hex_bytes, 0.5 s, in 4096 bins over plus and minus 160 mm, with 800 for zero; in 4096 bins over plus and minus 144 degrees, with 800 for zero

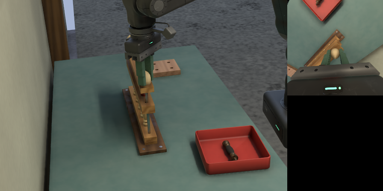R -28 526 1167, 0 100 0, -53 0 -85, 28. Base. Camera 736, -3 44 90, 100 6 0

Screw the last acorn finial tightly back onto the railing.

8017FE8047FC7FCB94D95800800800
